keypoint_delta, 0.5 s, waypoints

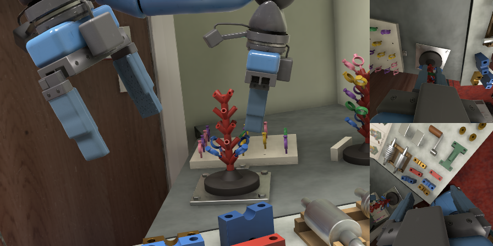R -84 137 581, 34 94 -1, -51 18 -84, 94. L 91 230 893, -22 97 4, -17 0 -98, 22. Base. Camera 350, -3 24 97, 99 11 0

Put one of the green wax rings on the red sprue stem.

R500500500 L490511502502501505500501496 B500500500
